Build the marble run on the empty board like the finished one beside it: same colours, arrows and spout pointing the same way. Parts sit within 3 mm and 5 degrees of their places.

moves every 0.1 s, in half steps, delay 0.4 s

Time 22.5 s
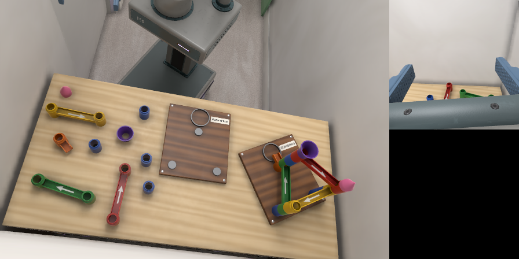C566 R461639383503507400400497497110e521582477

hold
B503500506
B511500520
R500500498 B521501539
B530502556
B534502563
R502500498 B534502560
B529501550
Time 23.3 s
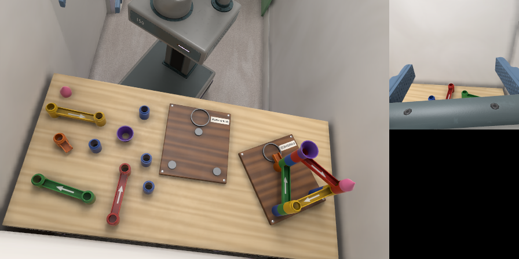C566 R463639379506507400400496493110e520582476

B520501536
B509500517
R498498504
hold
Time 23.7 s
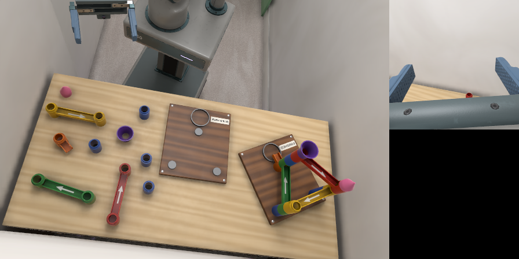C566 R476639358524507403403497476110e515582464

hold
hold
hold
R516504493504494500460
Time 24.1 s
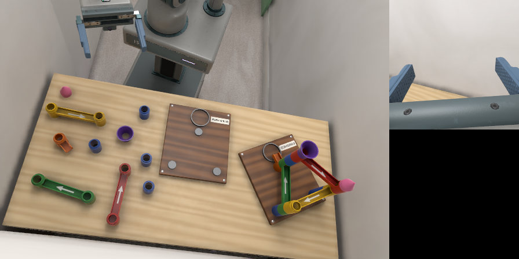C566 R480639352528507404404496471110e514582459

R535508482506488500460
R556512471510480503460
R568516468514476505485
R574520464516472505500
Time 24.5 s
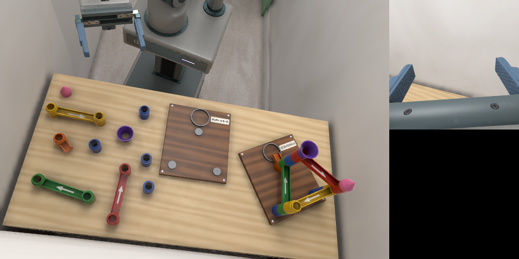C566 R480639353528507404404497472110e514582459

R578518465514472505500
R574518464514472505500
R570516468514474505500
R554512475510480505500
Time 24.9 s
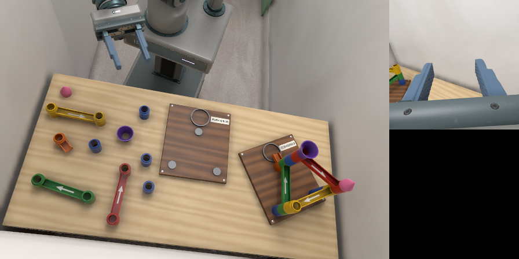C566 R492642346542516410410497457055e512581457

R537508482506486504500
R519504491504492502500
hold
hold
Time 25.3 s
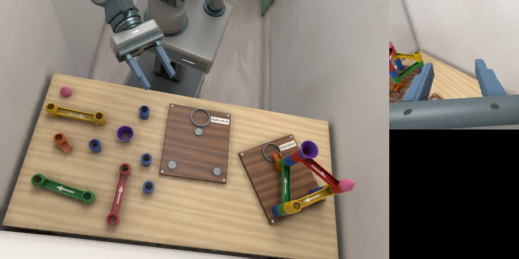C566 R508646339557526422420500441055e510581450

hold
hold
R496528494504504504500
R493558486512506509500
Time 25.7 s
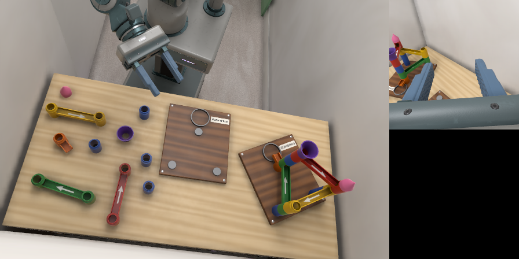C566 R511647337561528426423500437055e509581447

R489590475519508513500
R486606471521512517500
R486616471523514517500
R486616473525512518500
R484616471527512518500
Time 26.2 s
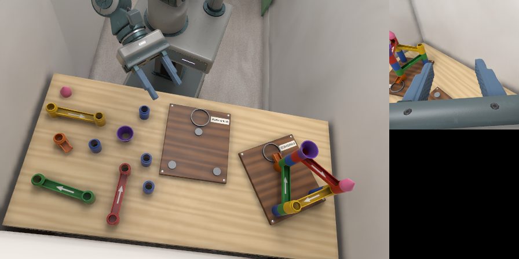C566 R510652336558532425421500438055e508582445

R484616471527512518500
R484616473525514516500
R484614473525514516500
R483614475527512516500
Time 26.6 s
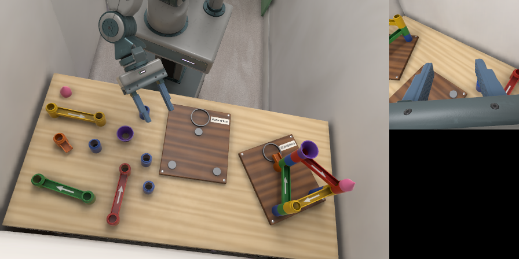C566 R508675330547551428416500445055e503584431

R484614473527512514500
R483614475527512514500
R483608477525512514500
R487586481521510509500
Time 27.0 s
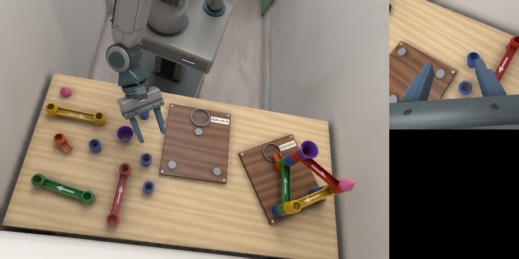C566 R504700324534568436412500453055e499589414

R491562485516508507500
R494530492
R498510498502502502500
hold
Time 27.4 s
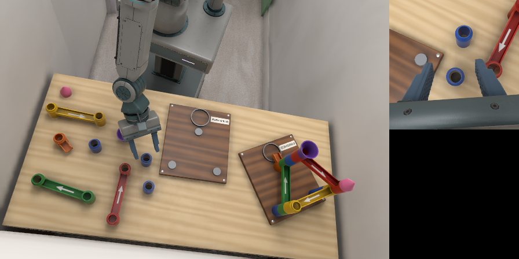C566 R501723319522583448408500460055e497600396

hold
R509512513
R515528523
R513542519
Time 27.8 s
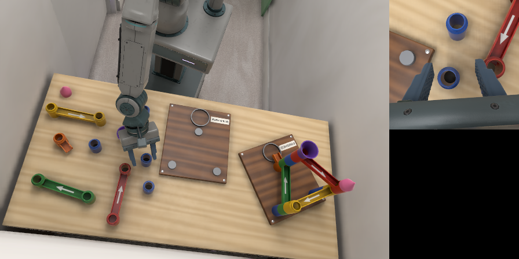C566 R500732317518587454407500464055e496605389

R504546506
R500548500
R500546500
R500542500
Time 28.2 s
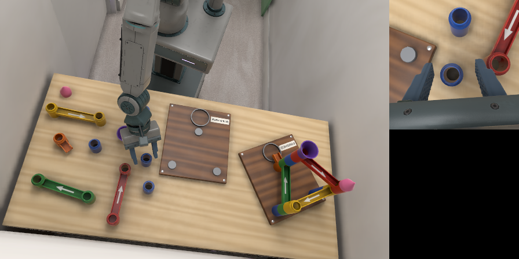C566 R501735320518587454407500464055e497606388

R500536500
R500522500
hold
hold
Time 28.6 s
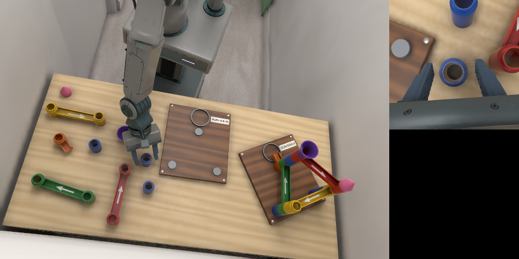C566 R502745320518587454407500464055e501612381

hold
R500500500500500500477
hold
hold
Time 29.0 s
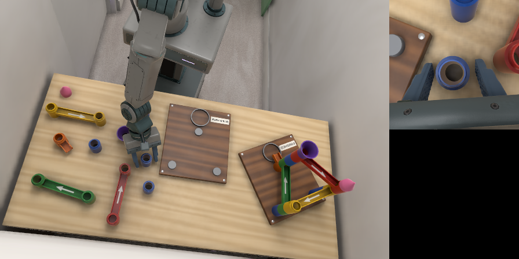C566 R502750320518587454407500464055e503616378

hold
hold
R500500500500500500493
R500500500500500500504
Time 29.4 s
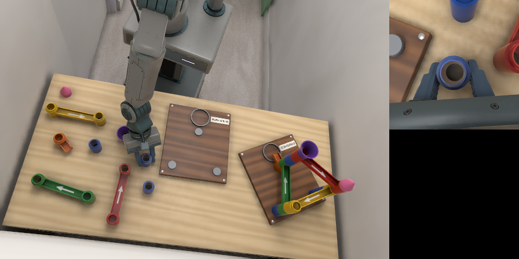C566 R502750320518587454407500464037e503616378

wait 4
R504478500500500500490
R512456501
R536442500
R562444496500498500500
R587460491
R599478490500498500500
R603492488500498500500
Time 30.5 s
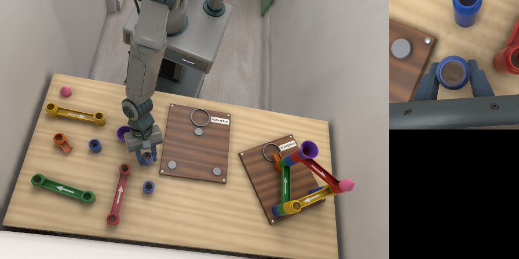C566 R503744320518587454407500464037e502612381

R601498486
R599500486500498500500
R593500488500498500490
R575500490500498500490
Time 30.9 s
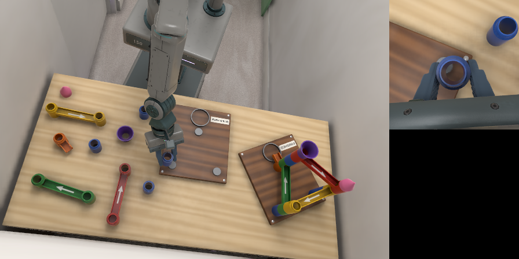C566 R522737318518587454407500463037e510607386

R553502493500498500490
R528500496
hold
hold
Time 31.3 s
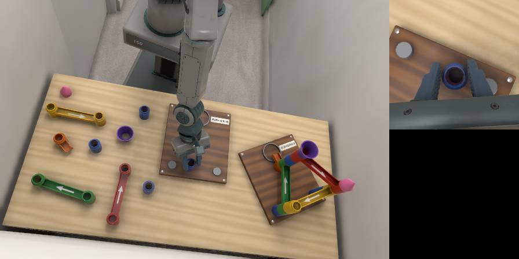C566 R542737316519587454408499461035e523608386

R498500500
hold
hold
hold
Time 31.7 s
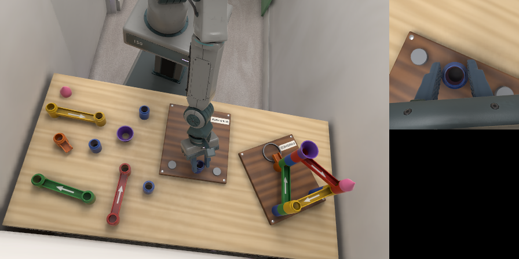C566 R547737315519587454408499461035e528609386

R498512502500500500521
R498522502
R500532502
R498530502
R498528504
R498524502
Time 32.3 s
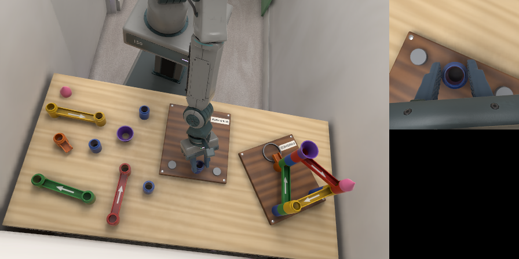C566 R547737315519587454408499461046e528609385

R500514502
R500504500
hold
hold
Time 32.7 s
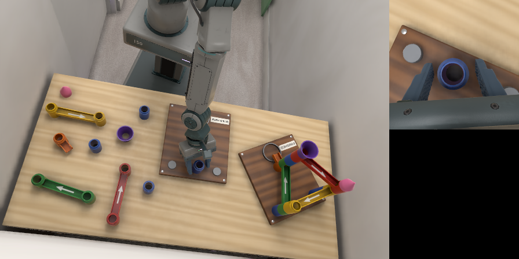C566 R546744315519587454408499461056e533614383

R500500500500500500476
hold
hold
hold
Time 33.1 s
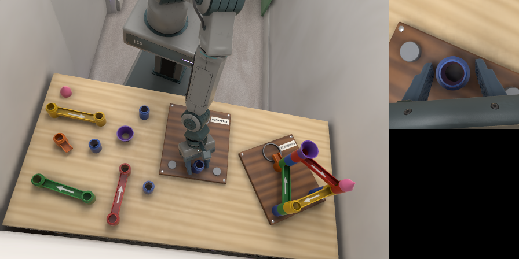C566 R546745316519587454408499461056e534615382

hold
R500500500500500500495
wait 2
R500480500500500500490
R502462498
R504454498500502500500
R504462496500504500500
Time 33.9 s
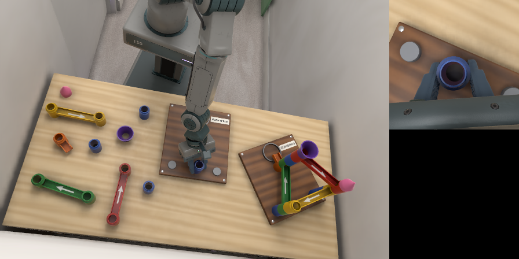C566 R546745316519587454408499461036e534615382

R504476496
hold
hold
hold
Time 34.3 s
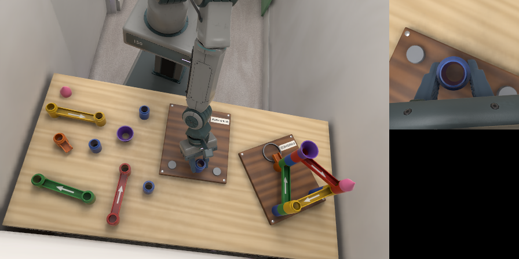C566 R547739315519587454408499461035e530611385

R522502499
R544504497
R558506495
R556508495
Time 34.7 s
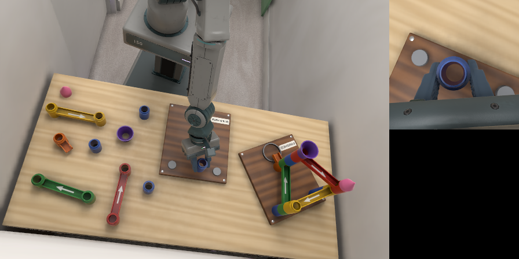C566 R547736315518587454407499462035e529609386

R550512497
R542516497
R526518498
R512520499
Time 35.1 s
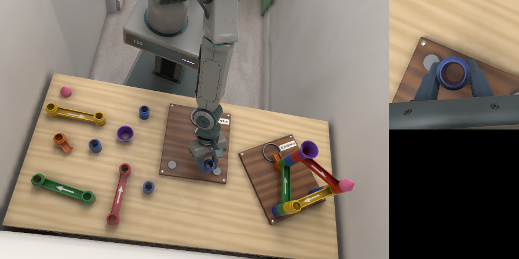C566 R555737314518587454407499462035e534610386

R504520500
R502518500
R500514500
R500512500
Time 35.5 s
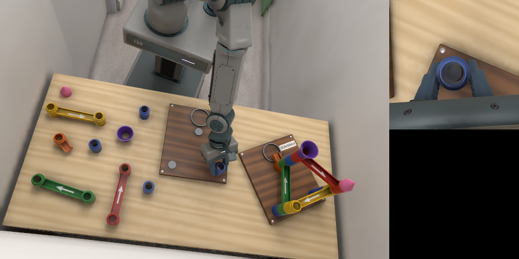C566 R563740313518587454407499462035e541614386

R500510500
R500510500
hold
hold
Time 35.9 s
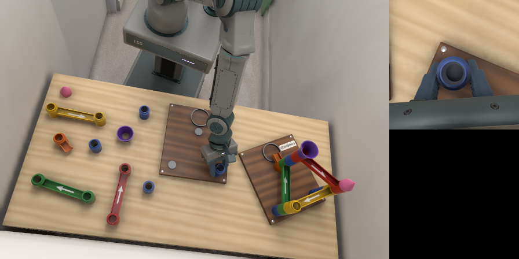C566 R564744313518587454407499462035e544617385

R500506500500500500520
hold
hold
hold
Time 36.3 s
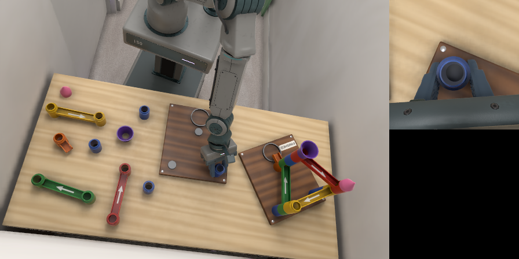C566 R564745313518587454407500462035e545618384

hold
hold
hold
R498476500
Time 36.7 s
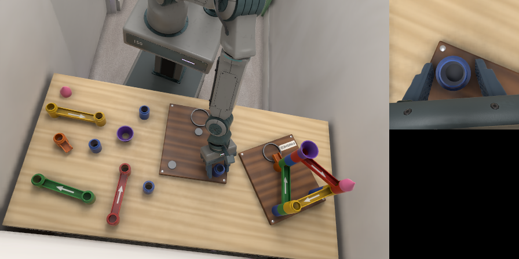C566 R564746313518587454407500462055e546618384

R496450502
R485426509500498500500
R471418520500494500500
R448432537502488500500
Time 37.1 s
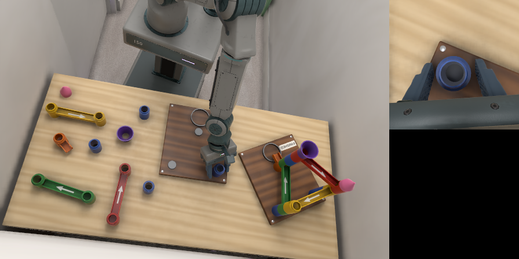C566 R564746313518587454407499462055e546618384

R429456552502484502500
R418482559502482502500
R420498563502482500500e423474521
R416506563502482500500e423482517
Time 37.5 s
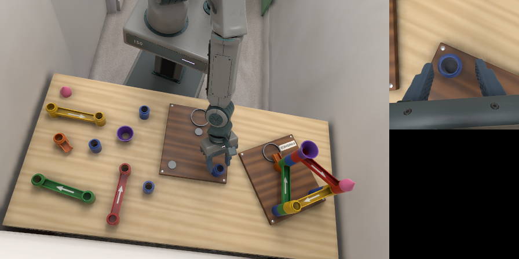C566 R560731316520587454408499460055e535608389

R414508563502482500500e429484518
R418510565502482500500e437486518
R420510565502482500500
R418510565502482502500
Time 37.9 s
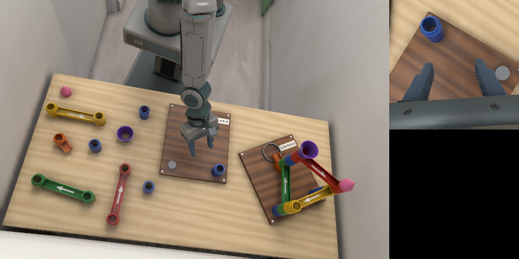C566 R544727328524587458414499449055e518600395

R418510565502482502500
R418510567502482502500
R418510565502482500500
R420508563502482500500
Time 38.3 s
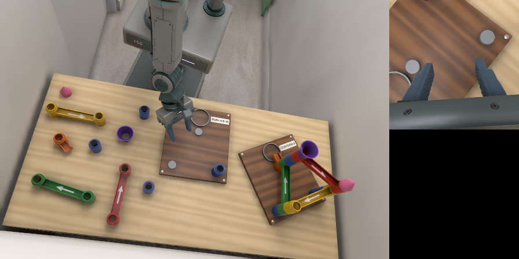C566 R526729342529588462422499438055e505597399

R424508560502482502500
R439506548502486502500
R456506535502490500500
R477504519
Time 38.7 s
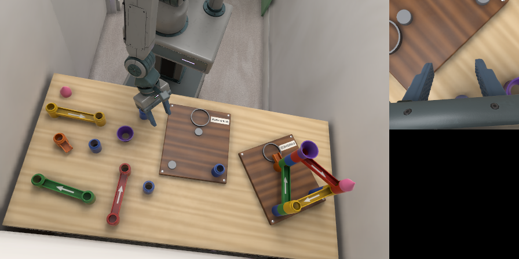C566 R509731356533588467431499428055e495595404

hold
hold
hold
R500520500
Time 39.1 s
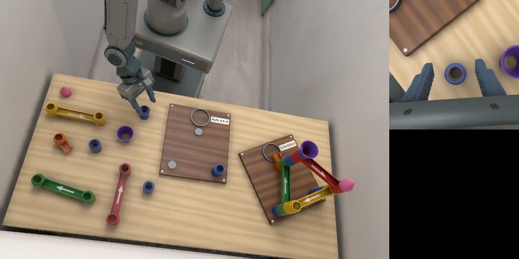C566 R498732365536589471438500422055e488595407

R500544500500500502500
R500564500
R498568500
R500560500
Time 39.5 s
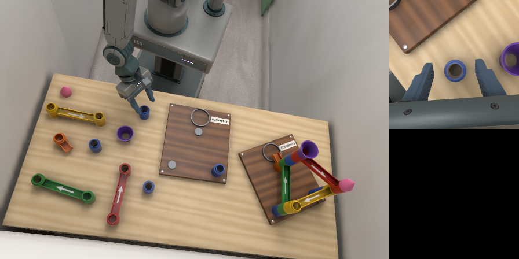C566 R497732365536589471438500422055e488595407

R500546498
R500526500
hold
hold
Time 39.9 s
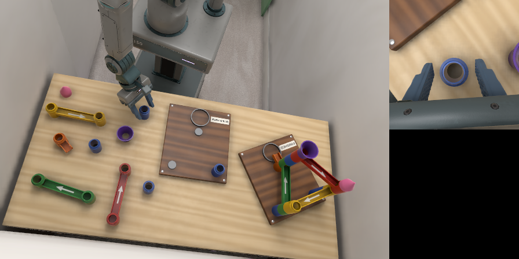C566 R497745365535589471438499422055e481604397

hold
R500500498500500500477
hold
R500500500
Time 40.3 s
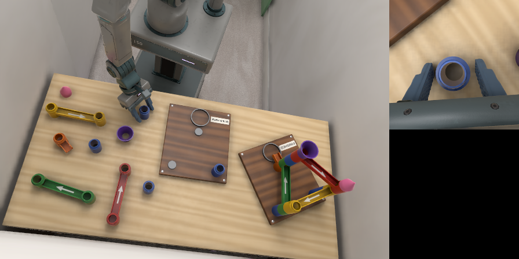C566 R497750366535589471438499422055e479609391

hold
hold
R500500500500500500494
hold
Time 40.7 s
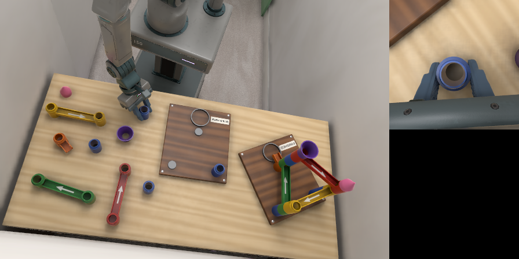C566 R497750365535589471438499422036e479609391

hold
R506480492500504500490
R513464479500510500500
R529458458500518500500
R542462438500528498500
R549470425500532498500
R549478423498534500500
R549486421498534500500
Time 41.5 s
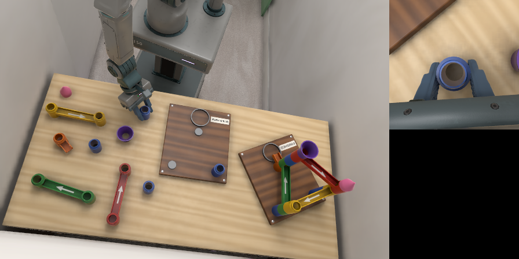C566 R499746363534589470435499424036e482606394

R547488423500534500500
R545488425500534500500
R542488428500532500500
R535490444498526500500
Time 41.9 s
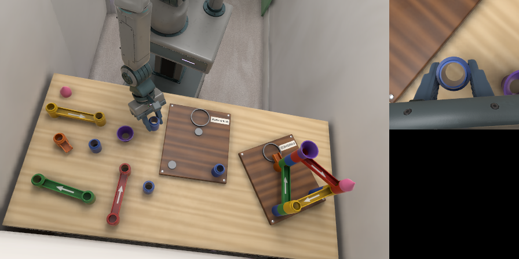C566 R508740349528589463420500440036e492602394

R524492461498518500500
R511494481500510500500
R502498492
hold
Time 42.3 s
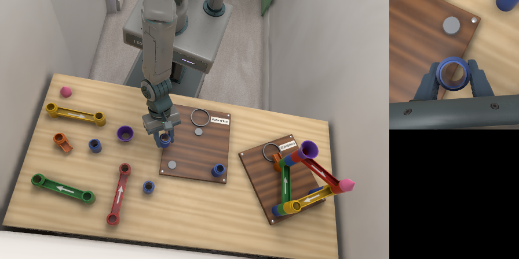C566 R517738333518589458408500460036e504603391

hold
R507504480
R512508459500500502500
R515514451
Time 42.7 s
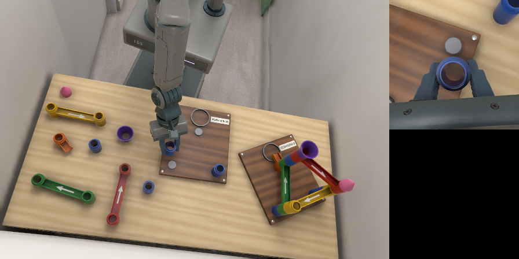C566 R521736328514589457405500469036e509603390

R514518459
R510522473
R505522484
R502520496
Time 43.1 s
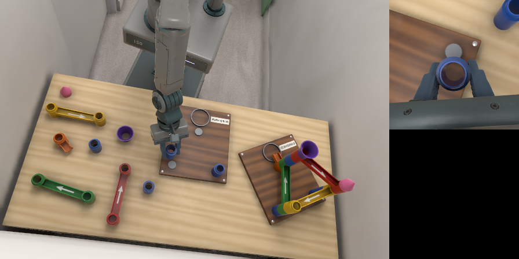C566 R522737324514589457405500469036e509605388

R500516500e523512489
R500516500e521510491
R500514500e513510491
R498510500e506508492
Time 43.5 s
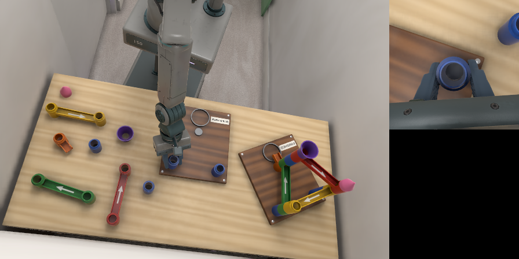C566 R524742318514589457405499469036e511610382

R498508500e506506494
R500506500e504504496
Re502504498
hold
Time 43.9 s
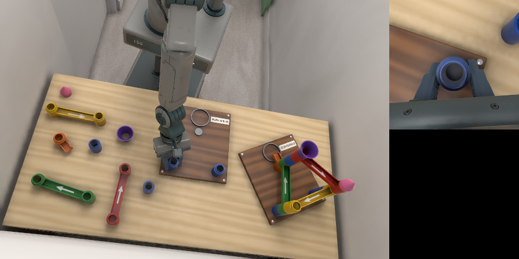C566 R524745317514589456405499469036e514612380

hold
R500504500500500500520
hold
hold
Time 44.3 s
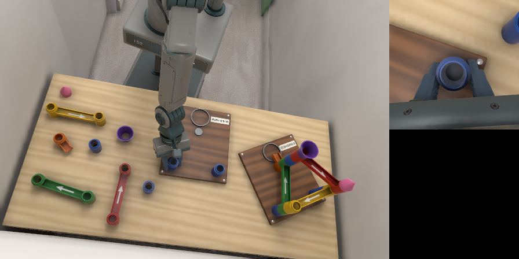C566 R524746317514589456405499469036e515613380

R500500500
hold
hold
R500474500
